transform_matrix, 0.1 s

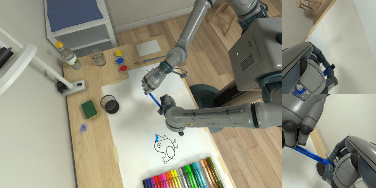R 608 144 129, 48 12 -87, 51 76 39, 0, tips 17 39 104, 20 56 104, 7 33 70, -8 29 64, -17 31 57. L 539 213 69, 57 -14 -81, 57 78 27, 0, tips 21 -38 104, 19 -56 103, 7 -33 70, -8 -29 64, -17 -31 57. Camera 606 414 788, 4 -36 -93, -100 -1 -4
right matrix: -0.707 0.514 0.485 0.608 0.635 0.764 0.117 0.144 -0.310 0.391 -0.867 0.129; gripper: 0.000; thumb: 0.017 0.039 0.104; index: 0.020 0.056 0.104; middle: 0.007 0.033 0.070; ring: -0.008 0.029 0.064; little: -0.017 0.031 0.057
left matrix: -0.588 0.571 0.573 0.539 0.616 0.775 -0.140 0.213 -0.524 0.270 -0.808 0.069; gripper: 0.000; thumb: 0.021 -0.038 0.104; index: 0.019 -0.056 0.103; middle: 0.007 -0.033 0.070; ring: -0.008 -0.029 0.064; little: -0.017 -0.031 0.057

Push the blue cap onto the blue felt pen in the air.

right matrix: -0.706 0.512 0.490 0.610 0.633 0.766 0.111 0.142 -0.318 0.389 -0.865 0.131; thumb: 0.021 0.058 0.087; index: 0.022 0.040 0.093; middle: 0.007 0.033 0.069; ring: -0.008 0.029 0.063
left matrix: -0.589 0.567 0.575 0.542 0.613 0.778 -0.139 0.211 -0.526 0.271 -0.806 0.072; thumb: 0.021 -0.058 0.089; index: 0.023 -0.041 0.092; ring: -0.009 -0.029 0.063; little: -0.016 -0.030 0.058
